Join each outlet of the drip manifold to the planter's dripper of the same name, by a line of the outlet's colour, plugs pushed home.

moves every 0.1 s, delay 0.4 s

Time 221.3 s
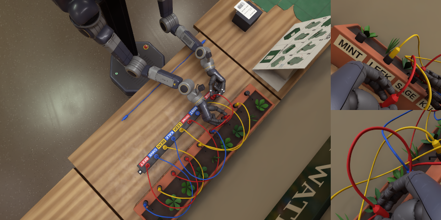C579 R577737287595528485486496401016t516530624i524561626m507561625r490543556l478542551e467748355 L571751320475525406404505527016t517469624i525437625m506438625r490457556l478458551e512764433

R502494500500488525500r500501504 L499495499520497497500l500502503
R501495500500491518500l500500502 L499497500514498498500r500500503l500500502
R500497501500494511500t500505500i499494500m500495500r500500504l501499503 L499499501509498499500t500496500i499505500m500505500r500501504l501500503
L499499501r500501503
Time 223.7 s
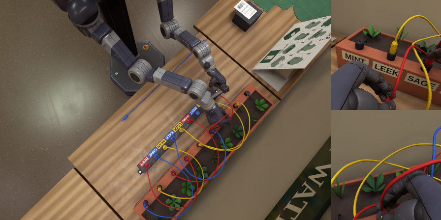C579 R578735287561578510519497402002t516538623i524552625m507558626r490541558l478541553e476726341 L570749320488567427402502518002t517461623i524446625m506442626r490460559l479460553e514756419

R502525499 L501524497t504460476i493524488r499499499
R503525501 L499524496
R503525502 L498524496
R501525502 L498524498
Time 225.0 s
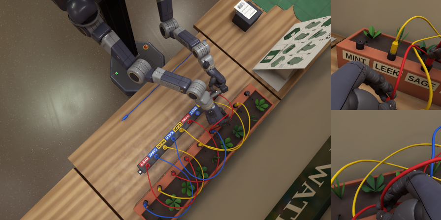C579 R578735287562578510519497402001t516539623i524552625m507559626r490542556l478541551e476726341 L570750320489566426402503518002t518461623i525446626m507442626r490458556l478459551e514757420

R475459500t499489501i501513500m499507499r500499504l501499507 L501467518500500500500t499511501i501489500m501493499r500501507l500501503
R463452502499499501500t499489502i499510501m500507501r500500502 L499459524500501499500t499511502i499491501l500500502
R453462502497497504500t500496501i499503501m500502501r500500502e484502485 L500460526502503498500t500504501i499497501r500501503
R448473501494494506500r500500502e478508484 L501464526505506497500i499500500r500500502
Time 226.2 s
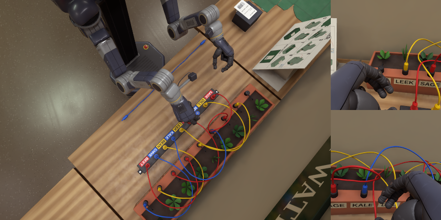C579 R530716288537593503538488408021t515528625i524565626m506565626r490541566l479539560e456733330 L570720349490582443409515537022t515472625i524435625m507435626r490459566l479461559e525750416

R446526495495491512500 L502526538512504489500
R446526495496491511500 L501527537514504490500
R446527496496491510500 L499527536516504493500
R447527498497491509500e465519516 L497527536518503496500
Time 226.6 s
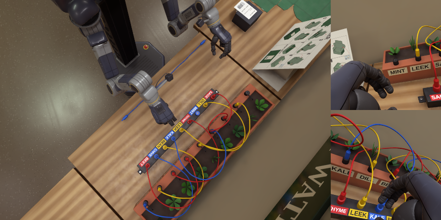C579 R504725286518598496552487415021t515528625i524565626m506565626r490541566l479539560e442742330 L572727368503590456417527549022t515472625i524435625m507435626r490459567l479461559e524758427

R447528502498491508500 L494527536520504498500
R447528506498492506500 L490526535521505501500
R448527512499494504500 L485525535516504502500
R452526517500496502500 L482523533510502502500
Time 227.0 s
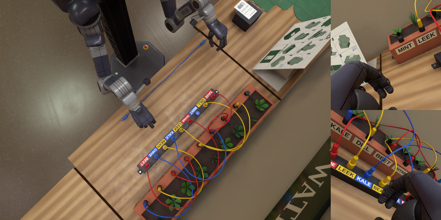C579 R479738284504600492565491424021t515528625i524565626m506565626r490541566l479539560e426751336 L572739385512597478423523559022t515472625i524435625m507435626r490459567l479461559e520763437

R463520518 L483518526
R476513516500500501500 L486512518502500501500
R489507509 L493506509
R497503503 L499501502500500500500
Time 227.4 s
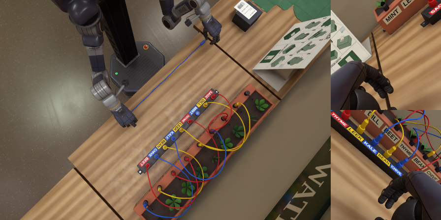C579 R457750289498599490572494431021t515528625i524565626m506565626r490541566l479539560e416761351 L566751401510599501426507567022t515472625i524435625m507435626r490459567l479461559e514767445

L500500500
hold
hold
hold
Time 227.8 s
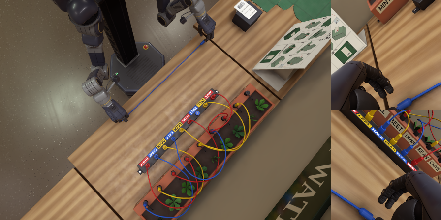C579 R450754294498599490572495431021t515528625i524565626m506565626r490541566l479539560e416764358 L562754406510599503426505567022t515472625i524435625m507435626r490459567l479461559e509769450

L500500501
R501500501 L501501502
hold
hold
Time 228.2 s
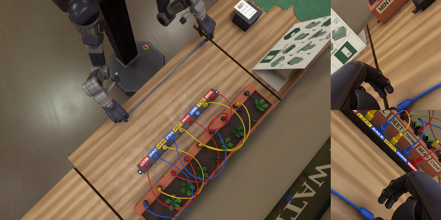C579 R450754294498599490572495431021t515528625i524565626m506565626r490541566l479539560e416764358 L562754406510599503426505567022t515472625i524435625m507435626r490459567l479461559e509769450

hold
R501510501 L500511500500501500500
R502520501 L500521498500503500500
R502522501 L500522499500503500500
R502520501499501500500 L500519499499502500500
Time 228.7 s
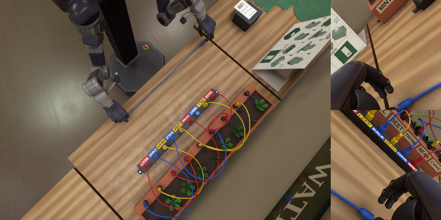C579 R450754294498599490572495431021t515528625i524565626m506565626r490541566l479539560e416764358 L563754406510599503426505567022t515472625i524435625m507435626r490459567l479461559e509769450

R501516501 L500516500
R500511501 L500512501
R499507501 L500507501500500500500
R499504501 L500503500
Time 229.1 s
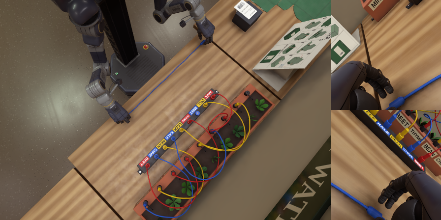C579 R451763294497599490572495430021t515528625i524565626m506565626r490541566l479539560e417767367 L563763405510599502429505570022t515472625i524435625m507435626r490459567l479461559e502770457

L500502500
hold
Lt500499500
Rt500505500i500494500m500494500 Lt500494500i500504501m500506500
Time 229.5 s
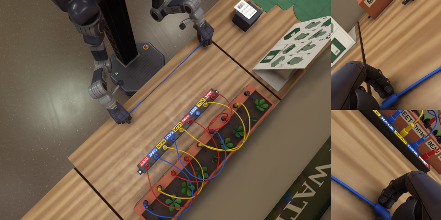C579 R451767294497599490571495430021t515529625i524565626m506565626r490541566l479539560e418768370 L563767405510600502429505570022t515472625i524435625m507435626r490459567l479461559e499770459

hold
Ri500493500m500494500 Li500505500m500506500
Rt500506499i500493499m500494499 Lt500493499i500507499m500506499
R501501500t500501499i500498499m500494499 Lt500493499i500507499m500506499
Rt500508497i499496498m500496498 Lt500498500m500501500
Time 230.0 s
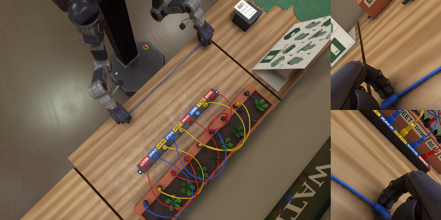C579 R451767294497599490571495430015t515531625i524561626m506561626r490541566l479539560e418768370 L563767405509600502429505570017t515470625i524437626m507439626r490459567l479461559e499770459

Rt501517495i498494498m499495497r500500497l500500497 L500502501t501490497i499502499m499503498r500500499
Rt502524492i498491497m499493496 Lt502482494i498505497m499506496r500500497l500500498
R500500501500500499500t502522493m499492496r500500497l501500497 L500502501t503476491i498508496m499510495
Ri498490496r500500497l501501498 Lt503478492r500500497l501500497
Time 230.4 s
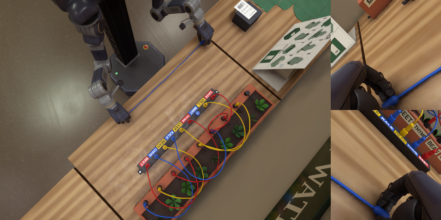C579 R451767294497599490571495430011t515531625i524558625m507557626r490541566l479539560e418768370 L563767405510600502429505570011t514469625i525443626m507443626r490459567l479461559e499770459

Rl501501498 Li498510497r500500497
Rr500500497l500500498 Lr500500497l501499498
Rm500491496r500500497l500500498 Lr500500497l500500498
hold
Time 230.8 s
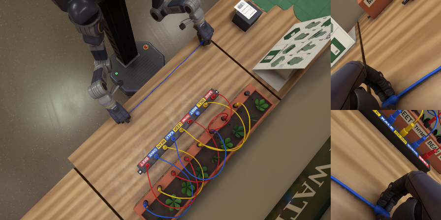C579 R451767294498599490571494430009t515533624i524558626m506557625r490540562l479540556e418768370 L563767405510600502429505570009t515466624i524442625m506443625r490460564l479460557e499770459

Rt503520493r500501497l500501498 Lr500500497l500500498
R501494500 L500495500
R504482500 L500485498
R507466500r500501499l500501498 L501471495499499499500r500499498l500499498
R509452499499501498500 L502458494497497498500
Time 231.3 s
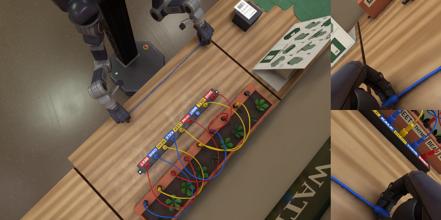C579 R451767294498599490571494430009t515533624i524557625m507557625r490540559l479540554e418768370 L563767405510600502429505570009t515467624i524442625m506443625r490460560l479460554e499770459

R511446498498504494500 L503452493493493495500
R513447497497507489500r499501499e500483465 L504452492487487492500t502480493i498510496r500499499l500499499
R513452497496509485500e502486475 L504457492483483491500
R512458497496510483500e505491484 L504462493482482490500
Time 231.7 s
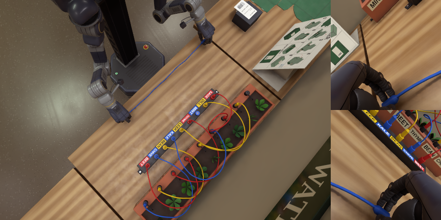C579 R454756293498599490571494430009t515533624i524557625m507557625r490542557l478541551e417764358 L563758403510599501428507569009t515466624i524442625m506443625r490459558l478459552e509769451

R513461496497510481500 L505465493482482489500r499499499
R516461494497511479500 L507466491482482489500
R521460492498511477500 L510463488481483489500
R525459489500510475500 L513461485481484490500
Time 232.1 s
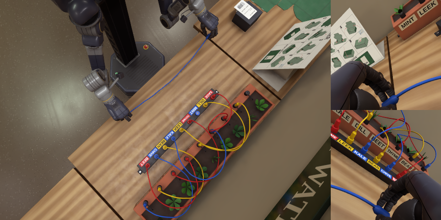C579 R460734291515598483560478423009t515533624i524557625m507557625r490543556l478542551e418758346 L566738399523596484418528549009t514467624i524442625m506443625r490458557l478458551e514766443

R531461486501510475500 L517461481481484491500
R537464482503510475500 L521462478482486492500
R542470479505508476500 L526466475482489493500
R546479477506508477500 L530471473483491494500
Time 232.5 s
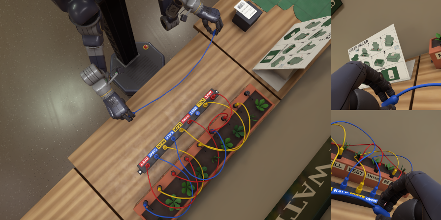C579 R469716287542587475536459416009t515533624i524557625m507557625r490543556l478542551e424755341 L570721393545583467415551515009t514467624i524442625m506443625r490458556l478458551e516764436

R549486477506508478500 L533478472483493496500
R552491478507507479500e525496503 L536484470483495498500
R554495482508507480500 L538489469483498499500
R556499488509508481500 L539493468482500501500
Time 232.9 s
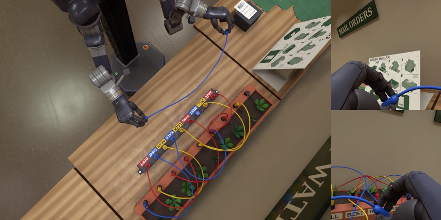C579 R488701277568568472508456411009t515533624i524557625m507557625r490543556l478542551e435751337 L581704381560567457421559483009t514467624i524442625m506443625r490458556l478458551e521758426

R556505501509508482500 L538497467481502502500
R553514517508508483500 L537499466480504504500
R545522530508509484500 L532505464478506505500
R536526540507510485500 L525513462476508506500
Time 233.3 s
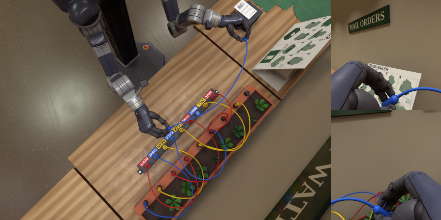C579 R512697267583547471485468406009t515533624i524557625m507557625r490543556l478542551e448748339 L597697366564553445424554463009t514467624i524442625m506443625r490458556l478458551e526752419

R528532543505510486500 L515523461476510508500
R523537540504510487500e497517535 L503533463477511509500
R519544534502509489500e491515528 L496540465479510509500
R513551527500508491500 L494542466483508507500
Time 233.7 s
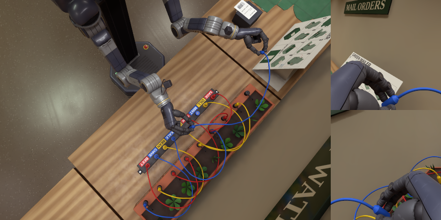C579 R534703275589529465467486407009t515533624i524557625m507557625r490543556l478542551e458754353 L612698348557538427418535455009t514467624i524442625m506443625r490458556l478458551e529747415

R508555521500506494500 L494543470488505505500
R504555515500503496500 L494546478493503503500
R501549509 L495542488497502502500
R500537504500501499500 L498532496
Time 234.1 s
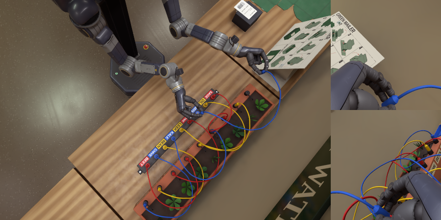C579 R545721291587515453453497412009t515533624i524557625m507557625r490543556l478542551e454761367 L613712331541517410409509460009t514467624i524442625m506443625r490458556l478458551e525750416

R500522502 L499520499
R499509501
hold
L499499502
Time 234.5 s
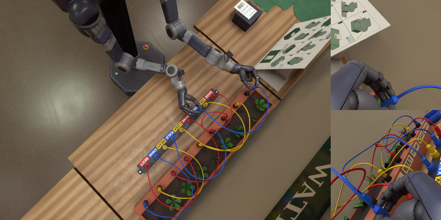C579 R547744297586511449449499414009t515533624i524557625m507557625r490543556l478542551e448765372 L611731322536510407407502464009t514467624i524442625m506443625r490458556l478458551e521752417

hold
hold
hold
L500498501
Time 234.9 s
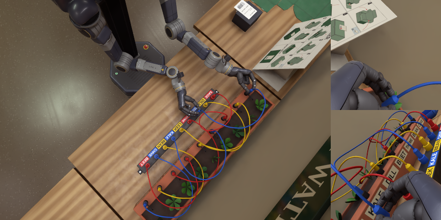C579 R547748297585510449449499414009t515533624i524557625m507557625r490543556l478542551e448765373 L611734322536510407407502464009t514467624i524442625m506443625r490458556l478458551e520753417

R499498500
L500498501
hold
hold
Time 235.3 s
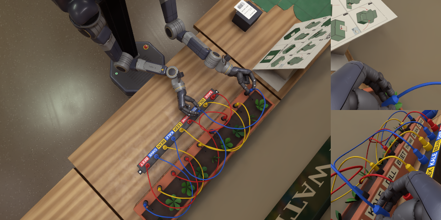C579 R547748297585510449449499414009t515533624i524557625m507557625r490543556l478542551e448765373 L611734322536511407407502464009t514467624i524442625m506443625r490458556l478458551e521753417

R499502501 L498500501
R499505501 L497502501
R499505501 L498503501
R499504501 L499503501
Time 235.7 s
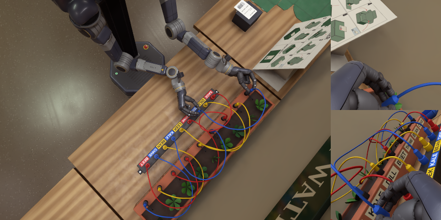C579 R547748297585510449449499414009t515533624i524557625m507557625r490543556l478542551e448765372 L611734322536511407407502464009t514467624i524442625m506443625r490458556l478458551e521753417

R499503501 L499503501
R499503500 L499503501
R499503500 L499502501
R499502501 L499502501
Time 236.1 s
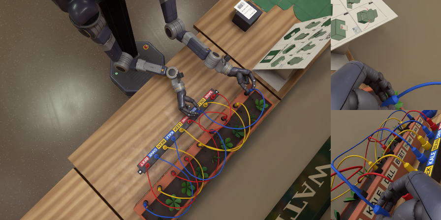C579 R546750297585510449449499414009t515533624i524557625m507557625r490543556l478542551e447765373 L611735322536511407407502464009t514467624i524442625m506443625r490458556l478458551e520753417

R499502501
hold
L500501501
hold
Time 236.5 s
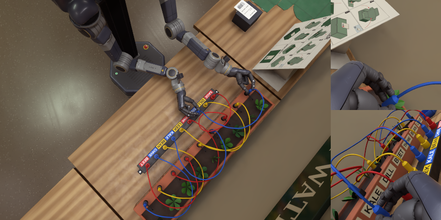C579 R546751297585510449449499414009t515533624i524557625m507557625r490543556l478542551e447765373 L611737322536510407407502464009t514466624i524442625m506443625r490458556l478458551e520753418

Rt503522491m499489494 Lt502478492i498511496r500499500
R500502500t503524491i498489496 L499502501500500499500t503476491m499511495
R500505500499500501500 L499505501
R500508501498500502500i498488496 L500508501501500498500
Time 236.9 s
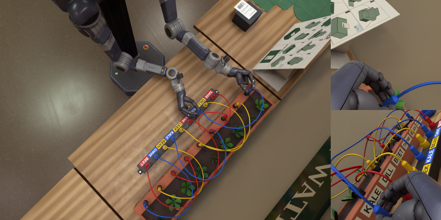C579 R546751297585510449449499414009t516533624i524558625m507557625r490543556l478542551e447765373 L611737322536510407407502464009t514466624i524442625m506443625r490458556l478458551e520753418

R500509501498500501500 L500510501502499498500
R500508500499500501500 L500508501
R501506500 L500507500501500500500t501476491i497513495
Rt499522491i496486495
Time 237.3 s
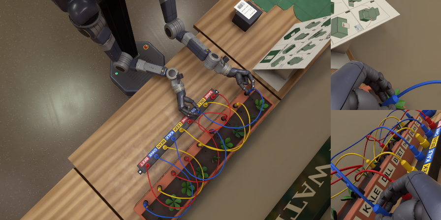C579 R546753297585510449449497414009t517534624i525558626m507557625r490543556l478542551e447765373 L611738322536510407407504464009t515466624i524442625m506443625r490457556l478458551e520754418

hold
hold
Lt499477491
hold
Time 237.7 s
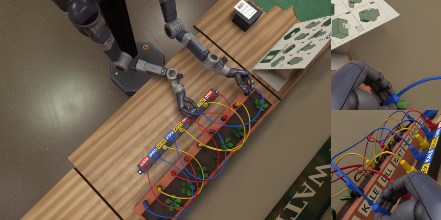C579 R546753297585509448448496414008t519535624i525559626m507557625r490543556l478542551e447765373 L611739322537509407407506464008t516466625i524442626m506443625r490457556l478458551e520754418

Rt498521492m498490495 Lt499478491i498512495m499510495
R500504501t499510497i499493498m499495498 L500504500t499489497i499506498m500505498
R500502501t500499500i500501500m501500500 L499501501t500501500i500499500m500499500
R500499500502500503500t500498500i500502500m501502500 L499498501503500502500t500502500i500498500m500498500
R501495500504500507500t500498500i499503500m501503500 L500495500507500504500t500503500i500497500m500497500
R501490500508500513500t499497500i500504500m500504500 L500490499514499506500t500503500i500496500m500496500
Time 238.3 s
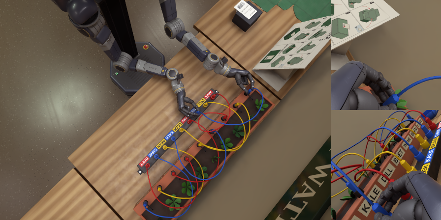C579 R546753297585509448448496414008t518535624i525559626m506557625r490543556l478542551e446765373 L611739322537509407407506464009t516466625i524441625m506443625r490457556l478458551e520754418

R501486500512500519500t498496500i500505500m500506500r500499502l500499502 L500486498520499509500t499504500i500496500m500495500r500501502l500501502
R502486501514499522500t497496500i500503499m499504500r500499504l500499503 L499486496524500512500r500502504l500501503
R504488500515499524500t497499500i499501499r501497505l501498506 L500488496526500512500t499501500r500502507l501502506
R504490500515499525500i499499499r500499506l500499504 L500491497526500512500m500499500r500500504l501501504
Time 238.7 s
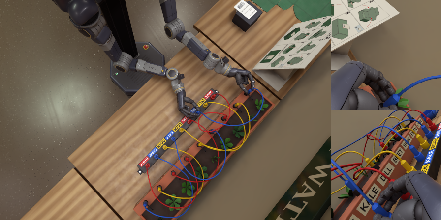C579 R547753296584519449449496414014t519532624i524562626m507559625r490543556l478542551e449765372 L611738322536519409407504464015t516469625i524439626m506440625r490457556l478458551e521752416

R503493500515498525500l500500502 L501493498526500512500t499499500r500500502l500500503
R502495500512499520500r500501503l500500502 L500495499522499510500r500500502l500500502
R501497499508500514500t499501500r500500503l501499504 L500496500515499507500t500497500i500502500m500501500r500501504l501501503
R499498500505500508500t499505500i500496500m500495500 L499498500508500504500t500493500i500506500m500505500
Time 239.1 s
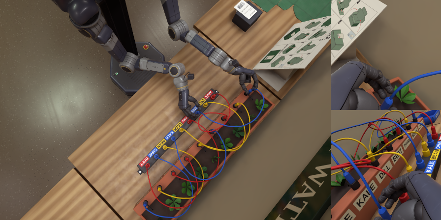C579 R548749296571556458450498413021t516528624i524565625m507564625r490540560l478540555e462757368 L611734321531556423407502464021t516472625i524435626m506436625r490459561l478460555e527738405

R499499501502500503500
Rt500505500i500496500m500495500 L499499501501500500500t500494500i500506500m500505500
R499499500t500505500i500495500m500501500 Lt500494500i499506500m500501500
Rt500505500 Lt500499499i500506499
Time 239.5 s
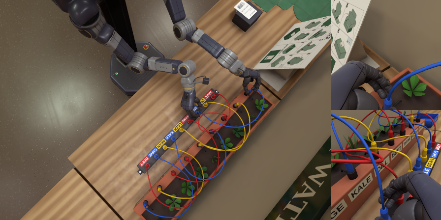C579 R548748297554579470452500412020t515529624i524565625m507564625r490540565l478539559e472748364 L612734320522579442407500464019t515470625i524436626m506436625r490459565l479461559e531724399

Rt500500499i500495500 Li500507499
Rt500499500i500495500 Lt501487496i499505498m500507497r500500499
Ri500495500 Lt503469487i496512494m499515493r500500497l500500498
Rt501508498i499497499m499496499l500500499 Lt504463483i496514493m499517491
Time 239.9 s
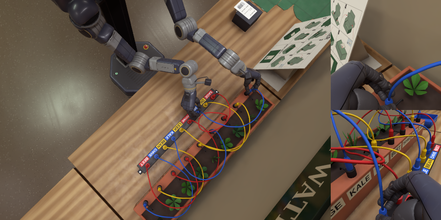C579 R548748297553580471452500412010t515535625i524559625m507561626r490540566l479539560e472748364 L611734320522580444407500464008t515465625i524444626m506439626r490460566l479461559e531723399

Rt502520493i498492496m499491496r500500497l501500497 Lt504466483r500500497l501500497
Rt503524491i497490495m499488495 Li497515493r500500497
Rt503524490i498489495m500489495r500500497 Lt503466482m498517491l501499497
R499502501t503527488i497488495m500487494r500500497l501501497 L500501501t503464480i495515492m498519490r500500497
